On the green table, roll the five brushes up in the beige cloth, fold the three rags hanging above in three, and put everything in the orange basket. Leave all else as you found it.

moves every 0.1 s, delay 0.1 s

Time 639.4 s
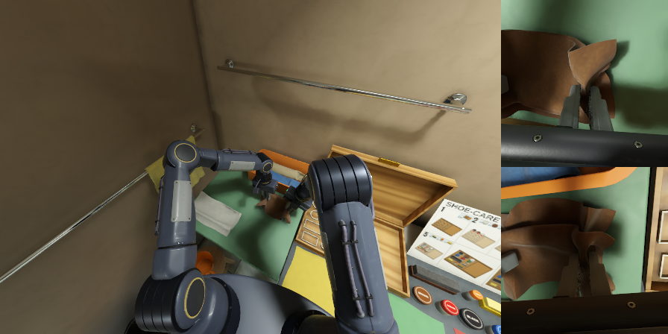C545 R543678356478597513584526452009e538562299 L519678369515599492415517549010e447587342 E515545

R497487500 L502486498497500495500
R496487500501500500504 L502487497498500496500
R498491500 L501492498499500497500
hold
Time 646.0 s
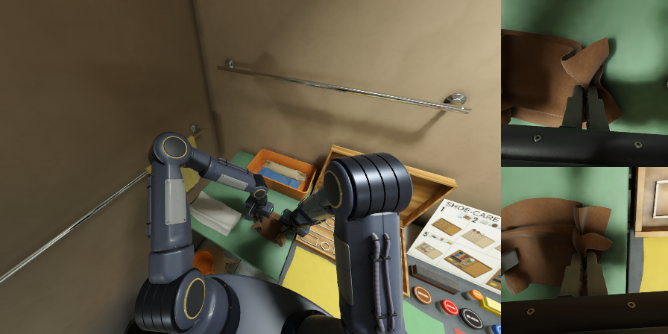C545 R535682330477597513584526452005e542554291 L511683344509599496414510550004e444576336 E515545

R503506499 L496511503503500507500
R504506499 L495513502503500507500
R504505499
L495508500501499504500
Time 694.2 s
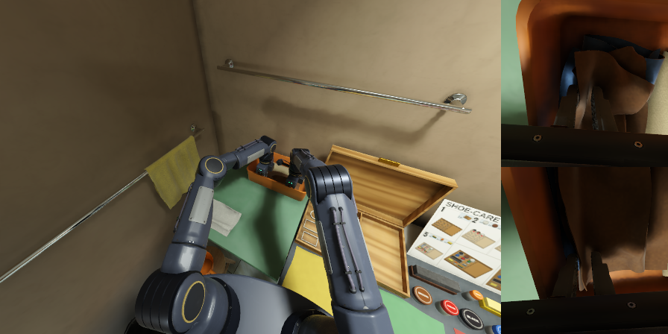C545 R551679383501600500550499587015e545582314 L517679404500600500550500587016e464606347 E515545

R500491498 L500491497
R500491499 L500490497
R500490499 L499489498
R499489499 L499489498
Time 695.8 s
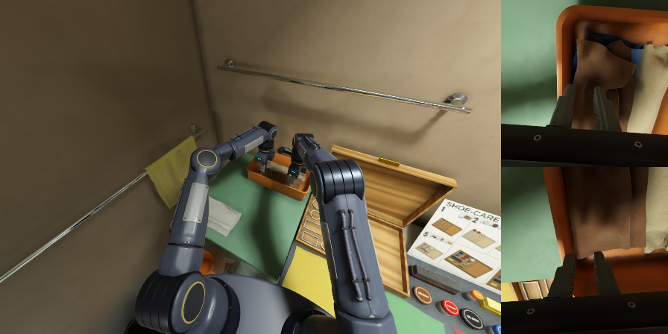C545 R550659382501600500550499587022e545573308 L516659403500600500550500587021e462596345 E515545

R498492498 L498492497
L500496498500500500503
hold
hold
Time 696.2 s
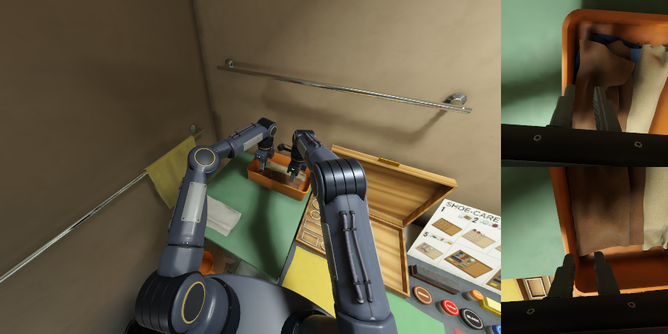C545 R549656382501600500550499587022e544571307 L515656402500600500550500587021e461594344 E515545

hold
hold
hold
L504504503502500499497
L508509507504500498500
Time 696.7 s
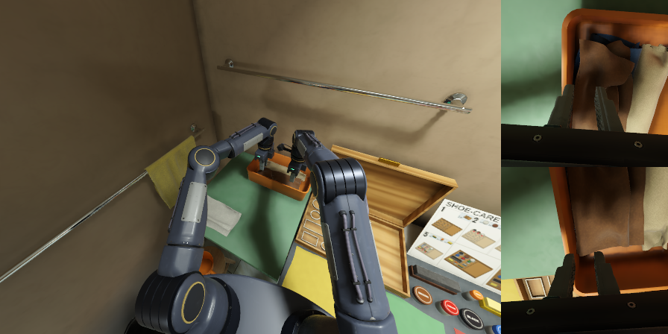C545 R549656382501600500550500587022e544571307 L515656402500600500550500587024e461594344 E515545

L510511509505500498500
L510511509505500497500
L509511508505500497493
L507511508505500497492
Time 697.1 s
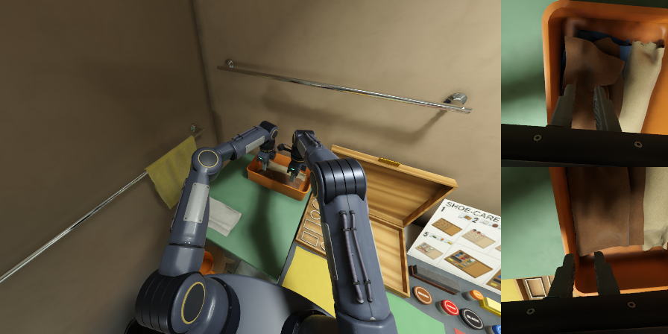C545 R549656382501600500550500587022e544571307 L519660406503600506550493586021e463597345 E515545

L507510507505500497500
L507510506505500497500
L506511506504500498500
L505511505503500499500
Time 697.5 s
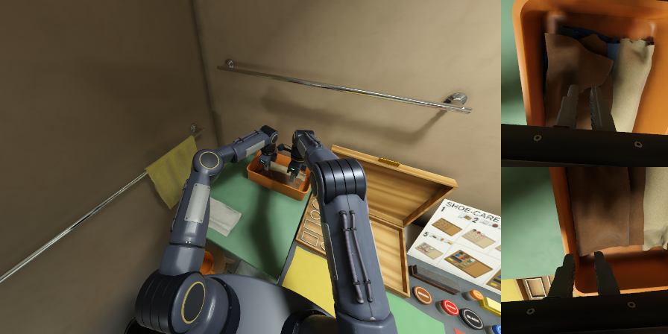C545 R549656382501600500550500587022e544571307 L522665409507599513549485586013e463599346 E515545

L505511505502500499500
L505512505502500499500
L504511504502500499500
L504510503503500499500
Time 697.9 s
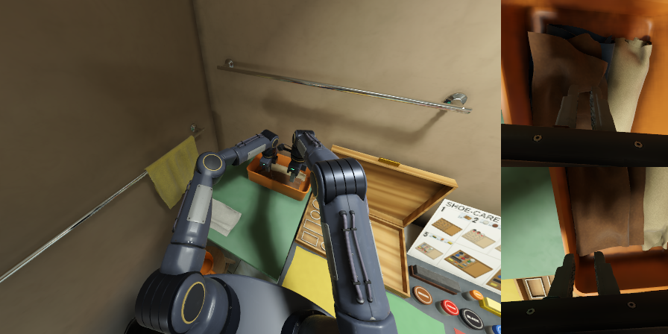C545 R549656382501600500550500587022e544571307 L524670412509598516549482585013e465602346 E515545

L503509503503500498500
L502508502
L500506501501500499500
L499506500
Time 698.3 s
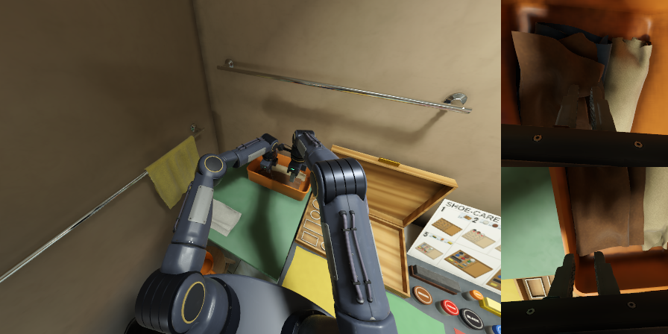C545 R549656382501600500550500587022e544571307 L525675414511598519549478584013e465605347 E515545

L498505499
L497505500
L497504501500500500497
L496504501
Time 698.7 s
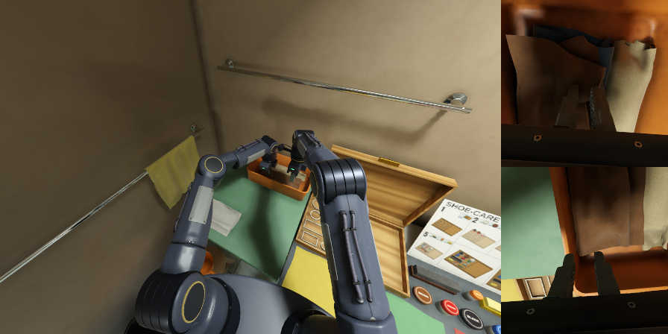C545 R549656382501600500550500587022e544571307 L524677414511597520549477584013e464606347 E515545

L496503500
L496503500
L497503500
L497502501
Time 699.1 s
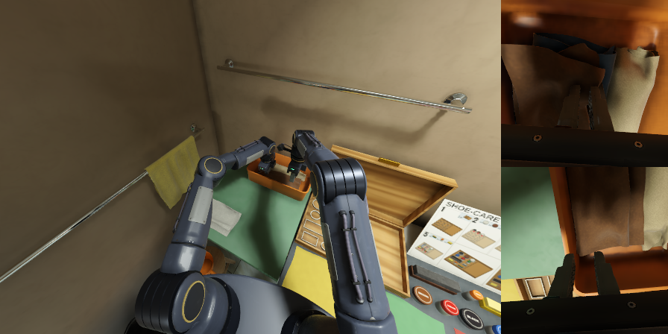C545 R549656382501600500550500587022e544571307 L523679415511597520549477584010e464607347 E515545

L497502501
L497502500
L497502500
L497502501
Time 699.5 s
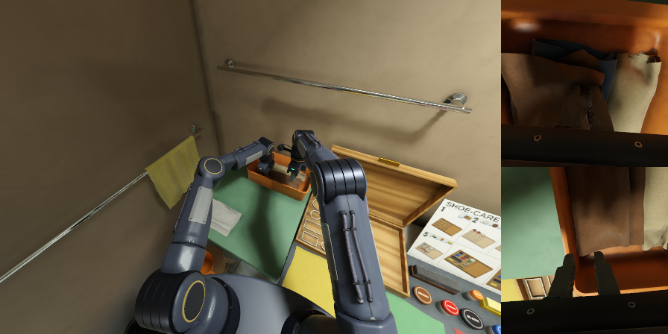C545 R549656382501600500550500587022e544571307 L522681416511597519549478584010e463608347 E515545

L497501501
L497500500
L496500500
L496500501
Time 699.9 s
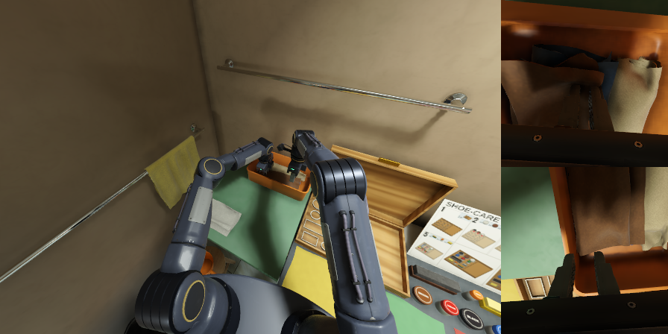C545 R549656382501600500550500587022e544571307 L520681417511597519549477584010e463608347 E515545

L496499502e499506500
L496499501
L497499500
L497499500
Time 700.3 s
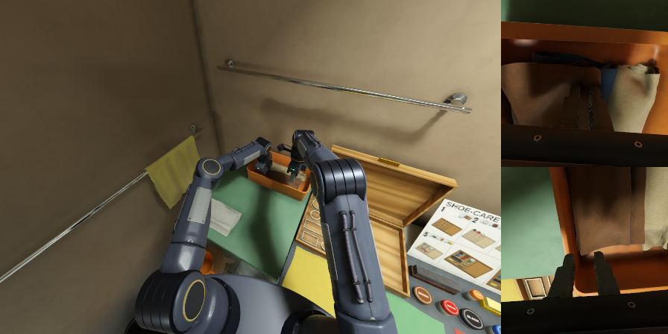C545 R549656382501600500550500587022e544571307 L519682418511597520549477584010e462609347 E515545

L498497500
L498495499
L498492498
L498489498
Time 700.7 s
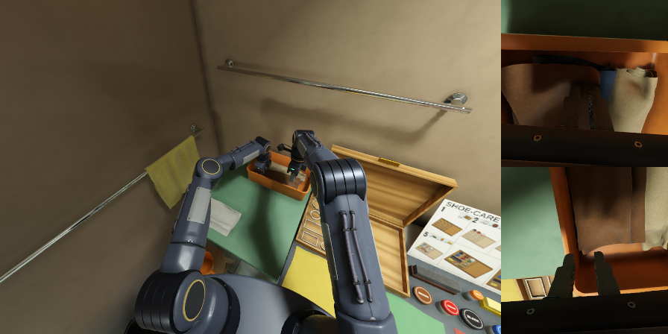C545 R549656382501600500550500587022e544571307 L518681418511597520549477584010e461609347 E515545

L498487499
L498486498500500500503
L498487497499500501500
L498486496498500501500
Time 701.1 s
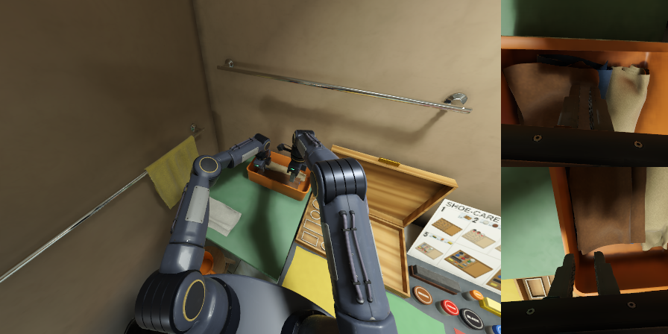C545 R549656382501600500550500587022e544571307 L517676418511597520549478584010e460606347 E515545

L498485495498500501500
L496484494498500502500
L496483493498500502500
L496482492497500502500
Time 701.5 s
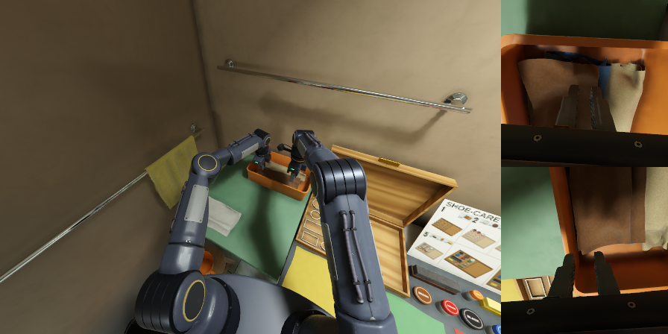C545 R549656382501600500550500587022e544571307 L516670417509598517549481585013e460603347 E515545

L496481491497500501500
L496482492498500501500
L497488494
hold
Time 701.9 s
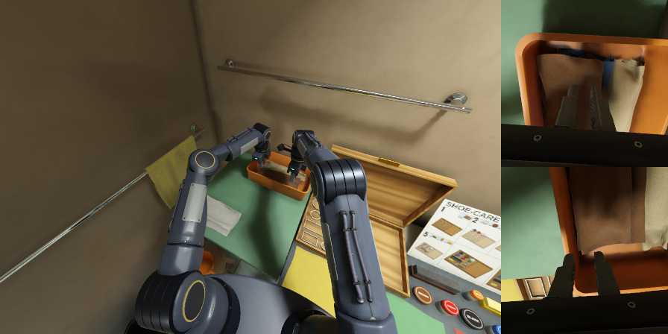C545 R549656382501600500550500587022e544571307 L514663414507599513550485586013e459598346 E515545

hold
hold
R497497497500500500503 L494493495498500501503
R494496495 L488487491497500502506
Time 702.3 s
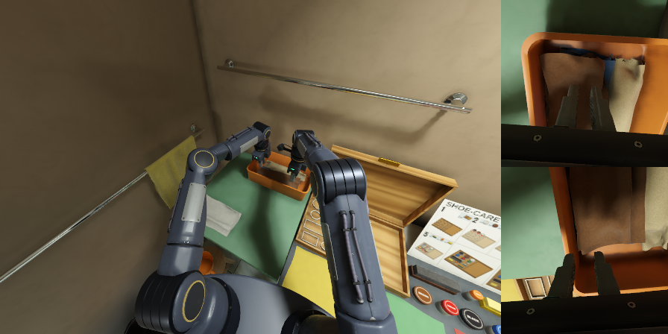C545 R549656382501600500550500587022e544571307 L513662413507599513550486586013e459597345 E515545

R490495494 L484485490e487494500
R489496494 L483487489498500501507
R488497494 L482491490497500501500
R487499493 L481494490497500502500
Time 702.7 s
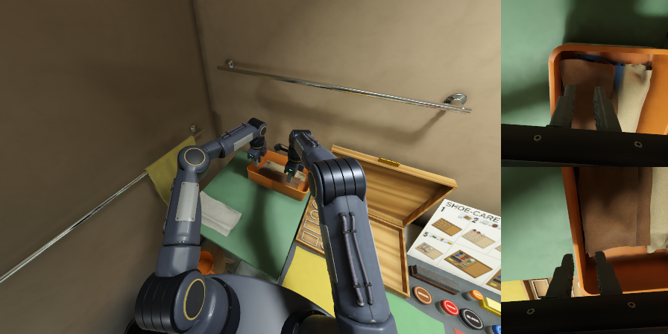C545 R545654380501600500550499587025e542569306 L507656409505600509550490586021e453594345 E515545

R484500493 L479497490498500502500
R481500493500500500503 L477499490498500501504
R478501493 L473500490498500501500
R474502493500500501505 L470501490
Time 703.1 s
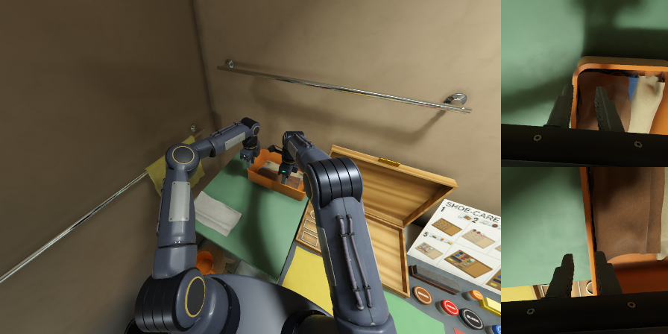C545 R538655378501600500550500587025e539568304 L497656406503600505550494586025e446591343 E515545

R472502492 L469502490499500501500
R471503492500500500500 L468502490498500501504
R470504492 L467502491
R468504492 L466503491498500501500e475499491
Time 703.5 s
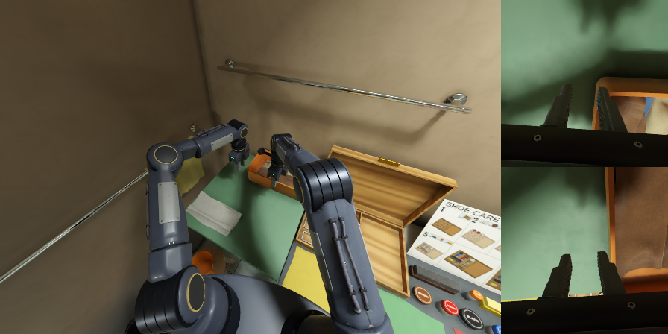C545 R526656375500600500550500587030e533568302 L484657402502600503550496586029e435588340 E515545

R470504491 L468503490e477500492
R471504491500500500504 L470503490499500501504e479499491
R473504491 L472503489499500501500
R476505491 L475503489498500501500
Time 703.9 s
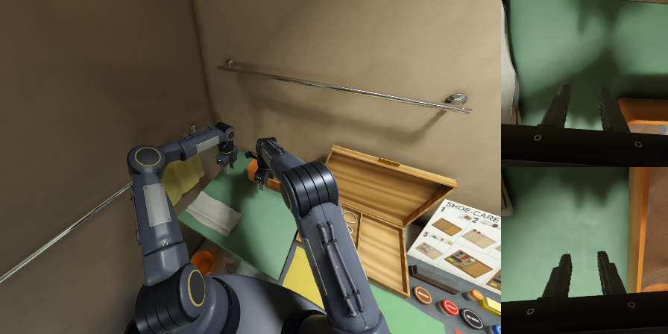C545 R513658372501600500550500587030e527569301 L470658398501600502550498586033e425587335 E515545

R477506490500500501500e485504497 L476504489
R478506490 L478505489499500501500
R480506490499500501500 L479506489
R481507489 L480506489499500501500
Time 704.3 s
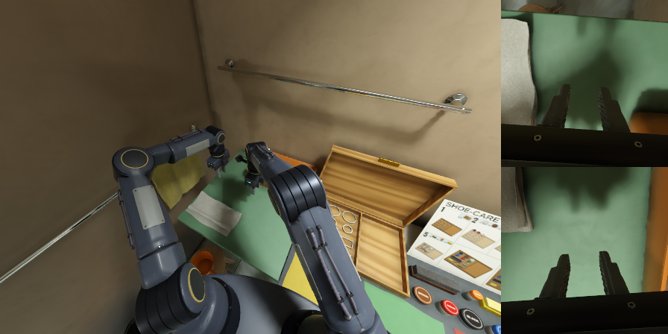C545 R503661368500600500550500587034e521570299 L460661394499600500550500587033e418585331 E515545

R482508490 L481507489
R481509490499500501500 L482508489
R482510489 L482509489499500500500
R482510489 L482510489
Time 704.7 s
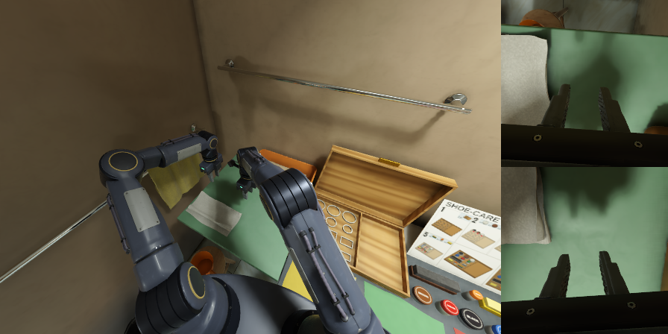C545 R495665364499600498550502587034e517572298 L452665390499600499550502586033e413584327 E515545

R484510490 L484511489499500501500e489505494
R484511489499500501500 L484511488499500501503e489505494
R485512489 L486512488499500501500e490505495
R485512489499500501500 L486512489
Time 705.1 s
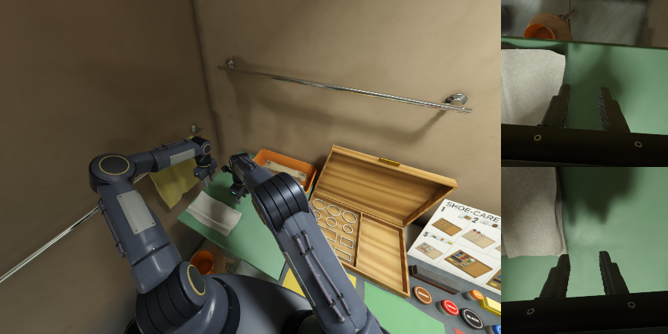C545 R488670360498600497550504587034e513574297 L445670386498600497550504586034e408585324 E515545

R486513488 L488513488499500501500
R488513488499500501500 L489512489
R493507493 L494507493
L498502497
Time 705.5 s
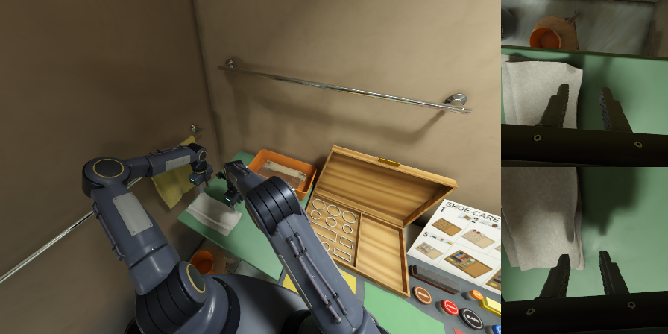C545 R482675356497600495550505587034e510576296 L440675382497600496550505586036e404586322 E515545

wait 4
R501499498
hold
hold
hold
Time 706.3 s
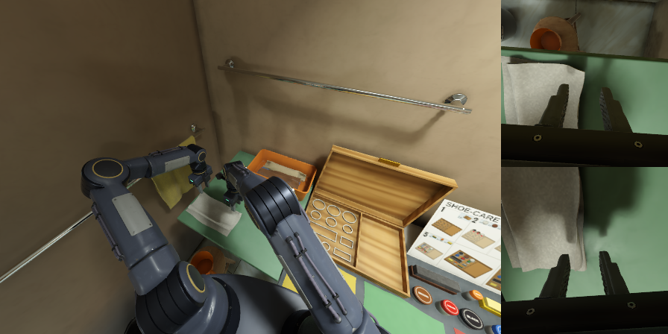C545 R482675356497600495550505587034e509576296 L439676381497600496550505586036e404586322 E515545

R500500497 L500500495
R499501495 L499502491
R498502494499500500500 L498503490499500500500
R498503494 L498503492
R499504496 L499504494499500501500
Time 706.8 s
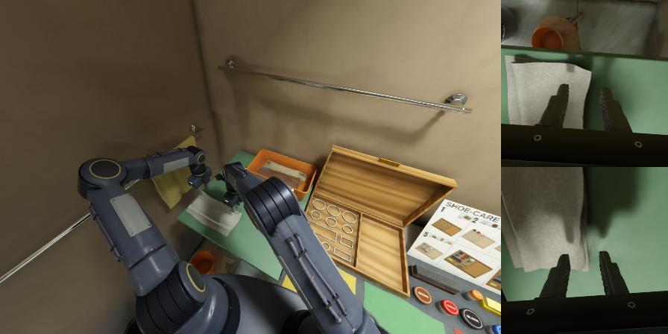C545 R481676355497600495550506587034e509576296 L439677379497600495550505586036e403586321 E515545

R500505496500500501500 L500505496
R501506498 L501506497
R501507499 L501507498
R501508499 L500508499
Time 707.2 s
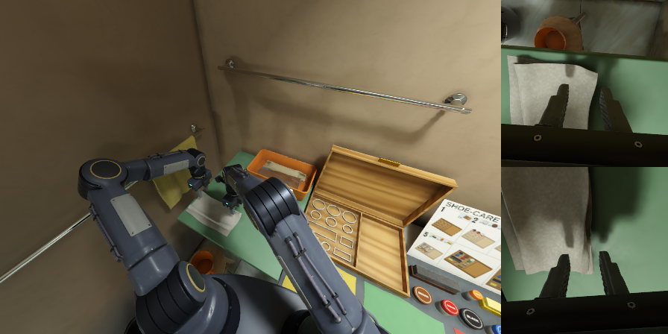C545 R481678354497600494550507587034e509577296 L438679377496600494550507586036e403586321 E515545

R501510499 L500508499
R501509499500500500500 L501507499
R500508499 L501507499
R500506499 L501506499
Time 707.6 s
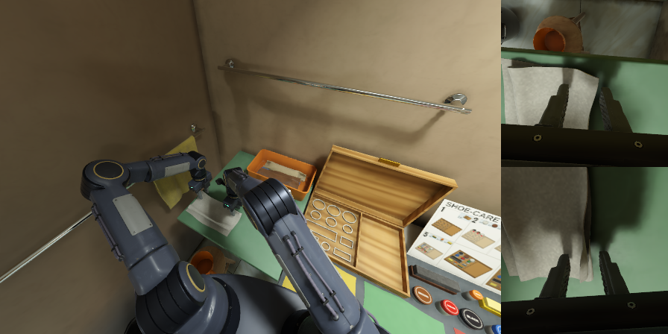C545 R481683354497600494550507587034e508579298 L438683377496600494550507586036e403588322 E515545

R501505499 L501504499
R501504499 L501503499
R501504498 L500503499
R500503499 L500503499
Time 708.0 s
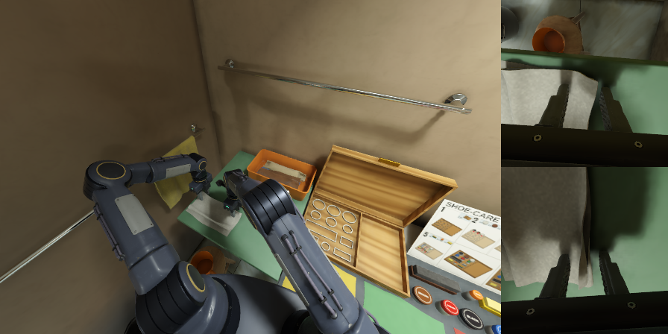C545 R481685354497600494550507586034e508581298 L438685377496600494550507586036e403590323 E515545

R501502499 L500503499
R501502499
L500503499
hold
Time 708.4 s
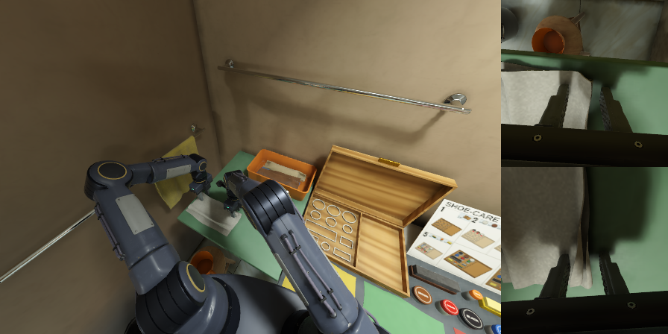C545 R481686354497600494550507587034e508581299 L438686378496600494550507586036e403590323 E515545

hold
R500502498500500500497 L500503499500500500495
R500502497500500500494 L500503498500500500491
hold
R499502496500500500490 L500503498500500500492
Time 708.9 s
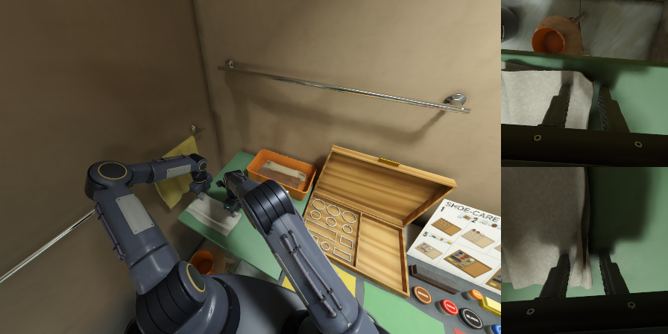C545 R480686354497600494550507586034e508582299 L438686378496600494550507586028e403590323 E515545

L500503498
R500502498500500500497 L500503498500500500494
R500502497500500500495
R500502497500500500495 L499504497500500499497
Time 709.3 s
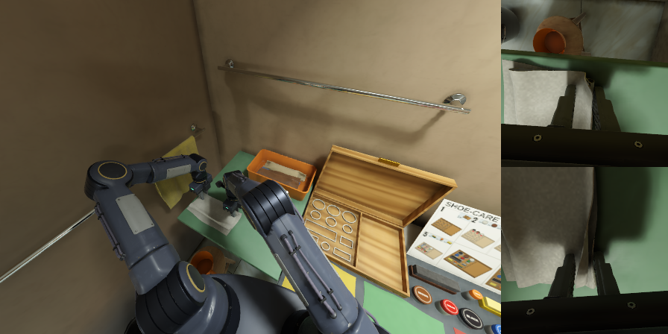C545 R480686353497600494550507587020e508581299 L438686378496600494550507586020e403590323 E515545

hold
R500503498500500500497 L499504496500500500495
R500503497 L499504496
R500503497500500500495 L499504496500499500495
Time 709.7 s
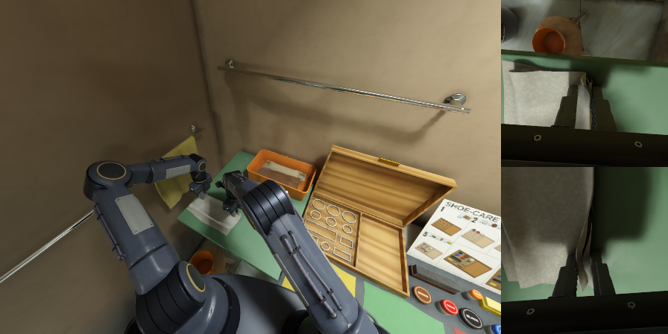C545 R480686353497600494550507587015e507581299 L438686377496600494550507586015e403590323 E515545

R500503496e495502497 L499504495
R500503496500500500497e495502497 L498504495500500500496
Re497502499
R500503497 L498504496
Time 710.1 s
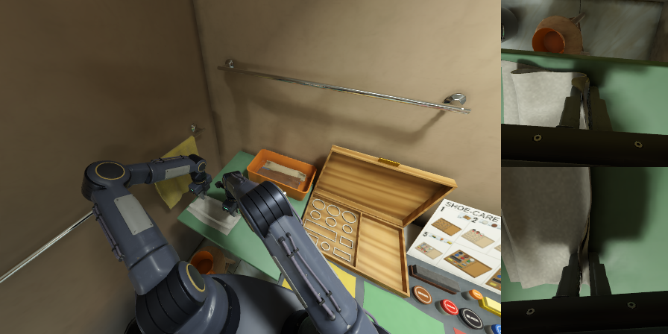C545 R479686353497600494550507587010e506581298 L438686377496600495550506586008e402589322 E515545

R500503497500500500496 L498504496499500500497
R500503496
hold
hold
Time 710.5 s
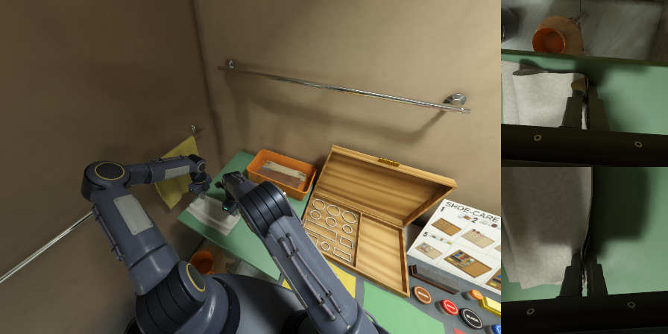C545 R479686352496600494550507587005e506581297 L437686377496600495550506586005e402589322 E515545

hold
R501503497500500500490 L499504497499500500490
hold
hold
hold
